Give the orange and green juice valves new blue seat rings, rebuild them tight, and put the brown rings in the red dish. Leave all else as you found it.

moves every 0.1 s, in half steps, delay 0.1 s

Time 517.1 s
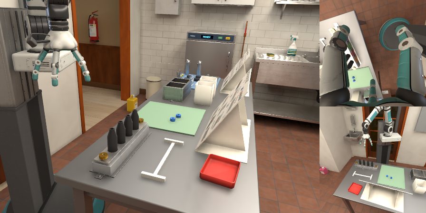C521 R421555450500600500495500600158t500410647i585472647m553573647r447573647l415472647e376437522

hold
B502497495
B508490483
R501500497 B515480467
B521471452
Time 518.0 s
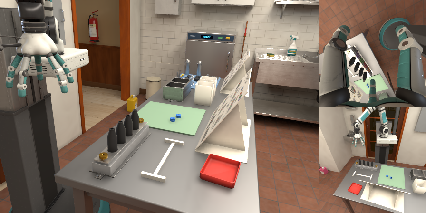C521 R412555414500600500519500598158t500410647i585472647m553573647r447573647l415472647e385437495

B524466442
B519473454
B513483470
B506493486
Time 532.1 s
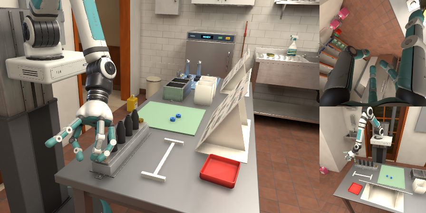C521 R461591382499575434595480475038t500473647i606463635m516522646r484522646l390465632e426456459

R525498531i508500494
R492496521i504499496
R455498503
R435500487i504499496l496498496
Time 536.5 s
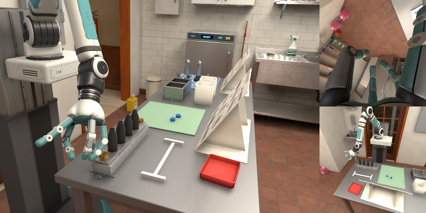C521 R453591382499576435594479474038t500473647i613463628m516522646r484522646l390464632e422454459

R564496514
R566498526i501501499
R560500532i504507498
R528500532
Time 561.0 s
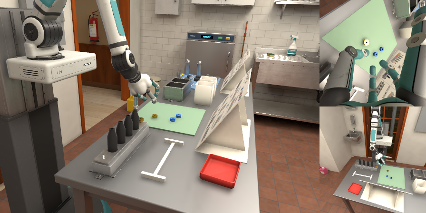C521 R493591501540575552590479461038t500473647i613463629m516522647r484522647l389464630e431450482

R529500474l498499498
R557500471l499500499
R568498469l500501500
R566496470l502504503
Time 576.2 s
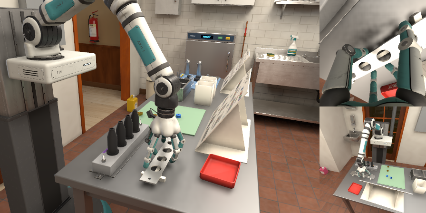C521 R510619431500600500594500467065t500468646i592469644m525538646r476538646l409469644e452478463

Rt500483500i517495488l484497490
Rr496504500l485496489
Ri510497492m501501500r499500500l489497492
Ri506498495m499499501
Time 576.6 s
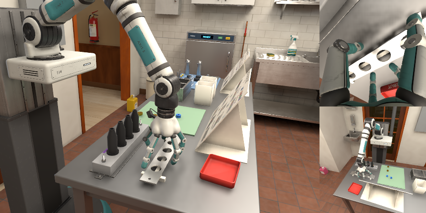C521 R510619431500600500594500467091t500451646i606465635m533546646r468545646l395466635e452478463

Rt500499501m499498501r501498501l497499497
Rm498497501l499499499
Ri501500499r502497500
Rm498497500
hold
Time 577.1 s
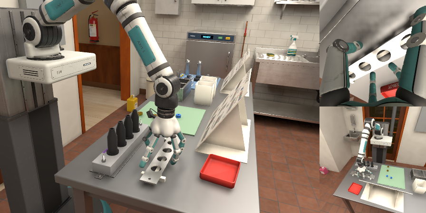C521 R510619431500600500594500467089t500449647i612463629m531543647r469542647l387463629e452478463

hold
R498496501
R498482501
R498462501
R492434507
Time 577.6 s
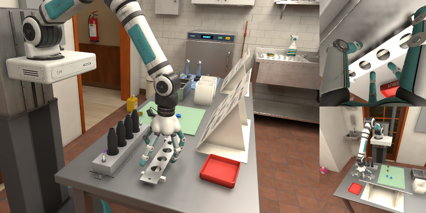C521 R510615432500600500594500467087t500449647i613463629m530542647r470541646l387463629e450476464

R485410514t500502500m499499500r501499500
R472404528t500505500m497496500r503496500
R459412545t500508500m495493500r505494500
R448428558t500510500m494491500r506492500
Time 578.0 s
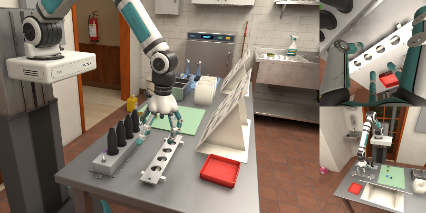C521 R506598436501600499594499467081t500452647i613463629m529540647r471539647l387463629e443465468

R441442569t500511500m493490500r507491500
R435458575t500511500m493490500r507490500
R432468577t500506500m494491500r507491500
R431480576t500506500m497495500r503496500
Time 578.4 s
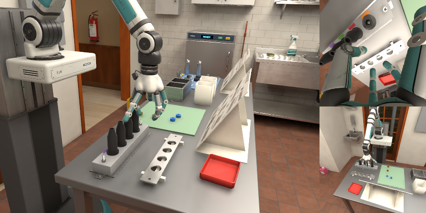C521 R493587451501600499594499467055t500465647i613463629m521529647r479529647l387463629e431450478

R436490573t500504500m498496500r502496500
R453514553t500508497i499500501m496495498r503496498l501501501
R472536528t500502500i501500500m499499500r500499500l500501500
R487560510r500499500l499500499
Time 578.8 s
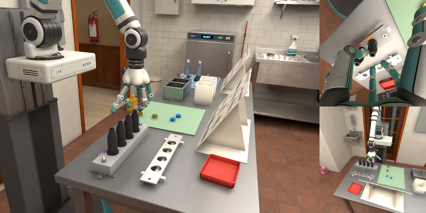C521 R482587465501600499594499467041t500472646i613463629m517523646r483524646l388464630e422444486

R497570502t500498501
R497558499
R497536499t500502500m499499500r501500500
R497518499t500505500m497496500r503497500
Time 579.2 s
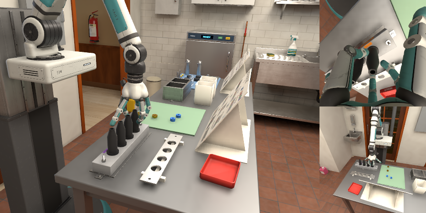C521 R481601466500600500594500467043t500471647i612464630m517524647r482524646l387463629e431450483

R497508499t500505500
Rt500505500m497495500r503496500
Rt500505500m496495500r503496500
Rt500505500m496495500r503496500
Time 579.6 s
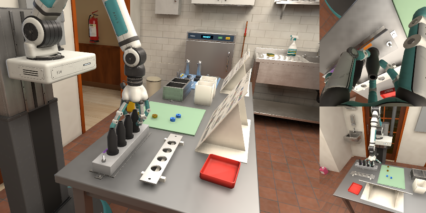C521 R481603466500600500594500467033t500477647i612464630m514519647r485520646l387463629e433451482

Rt500500499m499499499r503496500
Rt500506497i501500499m496495497r502497498l501500501
Rt500516491i498500501m491488492r508490493l505501504
Rt500521489i495501504m488484490r510487491l506502505
Ri493502505l506502505
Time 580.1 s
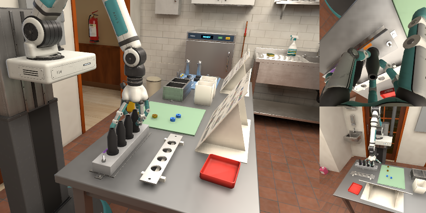C521 R481603466500600500594500467028t500478646i610464631m513518647r487518646l388464630e433451482

Rt500518490i495502504l506502505
R499488498i497501502l506502505
R497476499i499500500l506502504
R497466499t500520488m488483489r511485490l506502504
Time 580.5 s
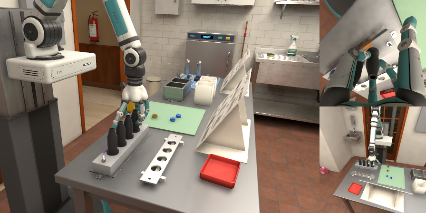C521 R481602466500600500594500467027t500479646i600468640m513517647r487518646l396466636e433451482

R497456499t500523486i502499499m486481487r512483488l506502504
R499434498t500525484m485480485r514482487l507502504
R498422501l507502504
R499442514l506502504
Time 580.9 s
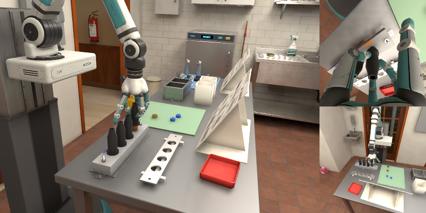C521 R481593466500600500594499467027t500480646i598468641m513517647r487518646l403468641e426446485

R501476534m485481486l506502503
R506508561
R509528585t500524485l501501500
R510540596l501500500
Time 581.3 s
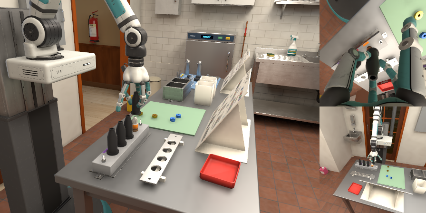C521 R482586473500600499594500467027t500480646i600467640m513517647r487518646l411471645e421443489

R511544598
R512548595
R509554590
R507558575
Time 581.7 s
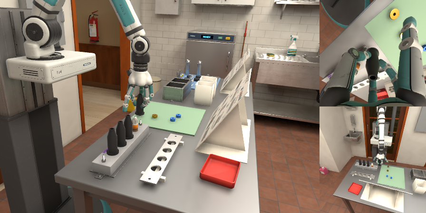C521 R485598497500600499594500467027t500480646i600467640m513517647r487518646l412471645e433449499

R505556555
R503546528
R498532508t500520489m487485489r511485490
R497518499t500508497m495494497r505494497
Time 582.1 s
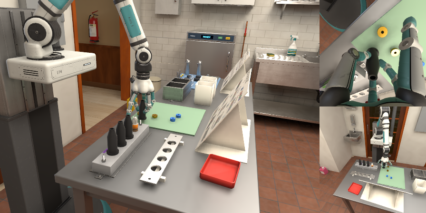C521 R486609507500600499594500467027t500480646i600467640m513517647r487518646l412471645e441455504

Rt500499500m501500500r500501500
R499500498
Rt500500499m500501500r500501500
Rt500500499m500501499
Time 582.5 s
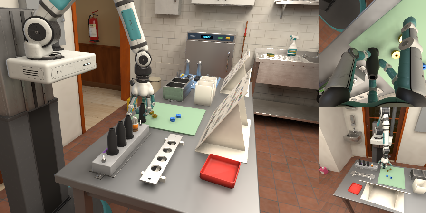C521 R486611507500600500594500467030t500477647i600467640m514518647r486519646l412471645e442456504

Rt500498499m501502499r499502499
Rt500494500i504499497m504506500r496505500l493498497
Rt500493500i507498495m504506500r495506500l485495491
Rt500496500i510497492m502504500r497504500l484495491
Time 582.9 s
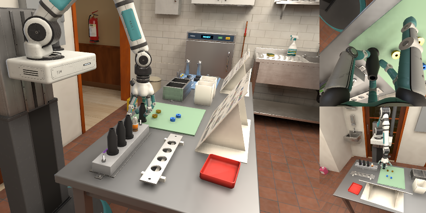C521 R486611507500600500594500467038t500473646i601467639m516521647r484522646l408470644e442456504

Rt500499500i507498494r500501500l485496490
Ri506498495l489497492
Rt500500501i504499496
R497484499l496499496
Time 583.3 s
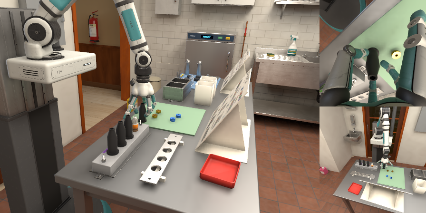C521 R486611507500600500594500467043t500471646i610464632m517524646r483524646l391465632e442456504

R497466499i502499498
R497444499l498499498
R496428498
R496430489
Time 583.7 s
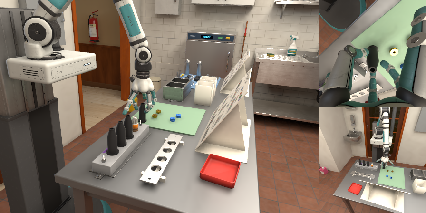C521 R486604507500600500594500467043t500471647i613463629m517524646r483524646l388464630e437452503

R495446473t500502499m500499500r499500500
R492466442t500503500m498498500r501497501
R488476412t500504498i499501501m498498499r501498499l501501501
R485484395t500500501i500501500m499500500r500500501l501500500
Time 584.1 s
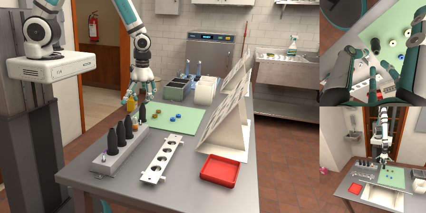C521 R485592501500600500594500467042t500472646i613463629m517523646r483524646l387463629e428446500

R483488392t500500501m499499500r501499500
R485494395t500502500i499500501m499498500r501498500l501500501
R485500400t500501500i501499499m500499501r501499500l499500499
R488512421
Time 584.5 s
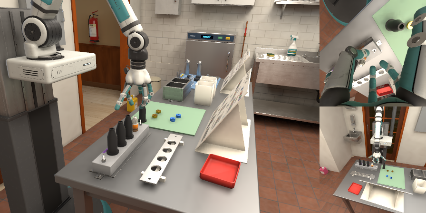C521 R483590478500600501594500467038t500474647i612464630m516522646r484522647l388463629e424444490

R490524448t500499500
R494544474
R498562492
R499558498m500500499
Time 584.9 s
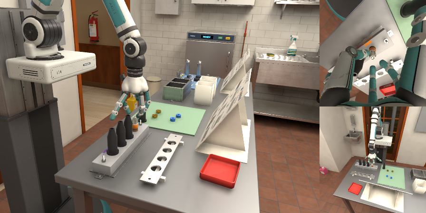C521 R481596466500600500594500467038t500474647i613463629m516522647r484522647l388464629e428448484

R498538501t500501500m498498499r501499500
R496520500t500504500m497495500r503496500
R496508500t500505500m497496500
Rt500505500m497496500r503496500
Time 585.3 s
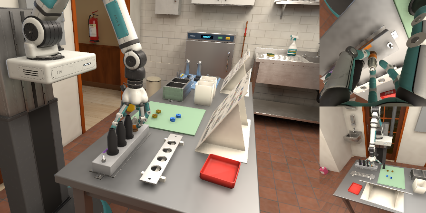C521 R481605466500600500594500467032t500476647i613463629m514519647r486520647l388464629e436453481

R499500498t500505500m497496500r503496500
Rt500505500m497496500r503496500
Rt500505500m497496500r503495500
R497496499t500500499m499499500r502497500
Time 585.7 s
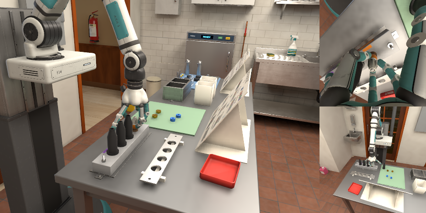C521 R481606466500600500594500467023t500481647i613463629m511516647r488516647l388464629e436453481

R497486499t500504498i498501502m498497498r502497498l500500501
R497470499t500505497i494502505m497496497r503497497l502501502
R497450499t500506497m497496497r503496497l505502505
R497438499i494502505l507502506
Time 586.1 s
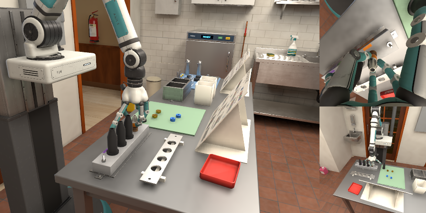C521 R481603466500600500594500467021t500481647i611464631m511514647r489515647l387463629e433451482

R506430503t500505498i494502505r502496498l504501504
R517428509i494502505
R543448521501504502500i494502504
R570476536501508502500l501500500
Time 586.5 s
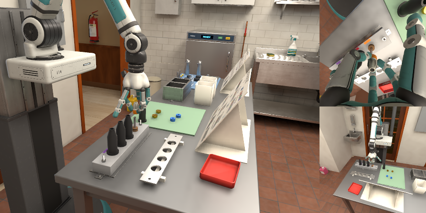C521 R483588467500600500594499467021t500482647i604466637m511514647r489515647l395466636e424445486

R585504543500512500500i497501502l502501501
R588522543500516500500i498501502l503501502
R584534541502518499500l505502503
R582540540501516497500
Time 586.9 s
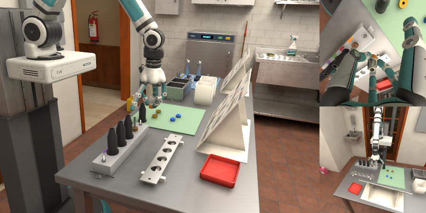C521 R500588475499600499591501459021t500481647i599468640m511514647r489515647l397467637e433450489

R580544541501516497500i500500499m498496499l504501503
R579548539501518497500
R574556535501514497500
R569562534501508497500i499500500
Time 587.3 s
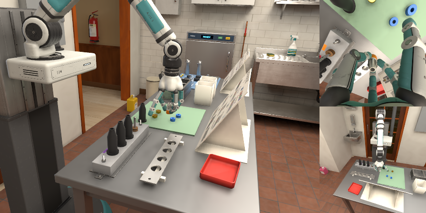C521 R518598485499600500585500447021t500482647i598468640m511514647r489515647l401468640e448462492

R552564525502504499500
R532564516i499500501l499500499
R516550507
R503532501m498497498r502497498
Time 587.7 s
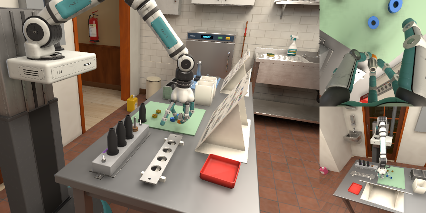C521 R531614491499600500583501444021t500481647i597468640m511514647r489515647l402468641e461478495

R497516499t500502499m499499499r501499499l500500501
R496508498499500498500t500499500m500501500r500501500
hold
R497500499t500499500m501501500r499500500
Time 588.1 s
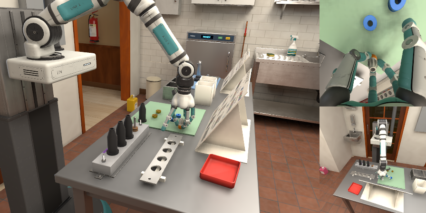C521 R531617491500600500583500444022t500481647i597468641m511515647r489516647l401468640e462480495

Rt500499500r499501500l500500499
Rt500498500m502502500r498502500
Rt500494500i504499497m504505500r497505500l497499497
Ri509497494m504506500r496505500l491497493
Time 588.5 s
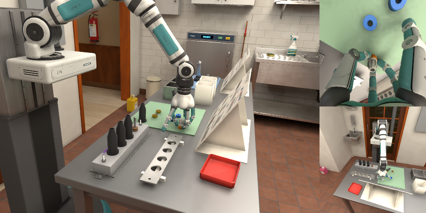C521 R531617491500600500583500444025t500479647i597468641m512516647r488517647l402468641e462480495

Ri511496492l490497493
Ri510497493l490497492
Ri507498494l493498494
Rl495498496
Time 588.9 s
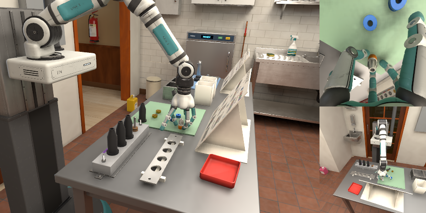C521 R531617491500600500583500444037t500474647i608465633m516521647r484522647l393465634e462480495

R497484499i502500498m500500499
R497466499i504499496
R496440498i504499496
R490418494m499500500r501499500
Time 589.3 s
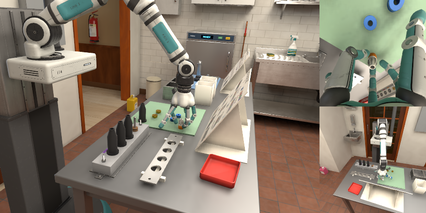C521 R531614491500600500583500444038t500474647i609465632m516522647r484522647l387463629e460477495

R469412483
R442424472
R421442461499492498500
R409458456498482497500
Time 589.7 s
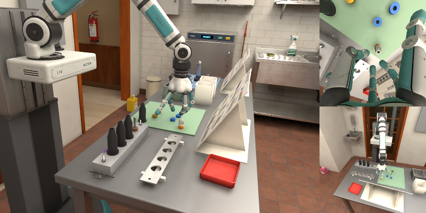C521 R525597488500600500583499444037t500474647i609465633m515522647r485521647l388463630e450464494

R404468455498480497500
R403474453498482497500
R402482451498482497500
R402486451496480498500
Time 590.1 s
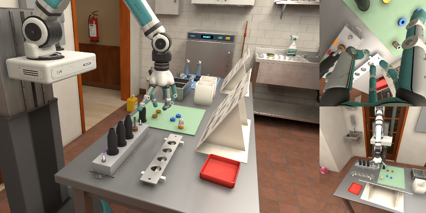C521 R505590478504600499589496455036t500474647i609465633m515522647r485521647l388463630e435451490

R405496454496484498500
R412508457499490498500
R436532470
R468554484
